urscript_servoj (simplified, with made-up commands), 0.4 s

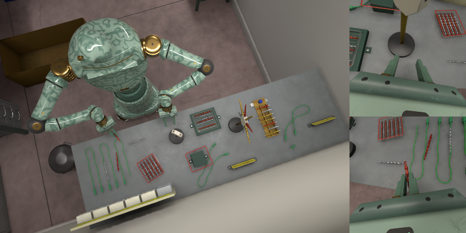R joints 96 45 -127 137 34 -78 -59, 423 -139 90, 63 23 -74, 35 -94 0, 8. L joints 82 59 -109 133 40 -80 -68, 456 221 86, 65 -6 -75, -10 -100 -1, 46. Torso joints 302. Base. Camera 674 178 1463, -18 6 -98, 29 96 1
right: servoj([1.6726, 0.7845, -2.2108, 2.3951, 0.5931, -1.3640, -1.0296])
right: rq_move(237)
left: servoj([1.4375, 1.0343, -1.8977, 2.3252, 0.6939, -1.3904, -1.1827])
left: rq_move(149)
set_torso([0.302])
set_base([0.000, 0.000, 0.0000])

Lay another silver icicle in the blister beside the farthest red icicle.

right: servoj([1.6752, 0.7857, -2.2125, 2.3945, 0.5892, -1.3526, -1.0385])
right: rq_move(243)
left: servoj([1.4848, 0.9805, -1.9294, 2.2700, 0.6486, -1.1109, -1.5028])
set_base([0.000, 0.000, -0.0002])
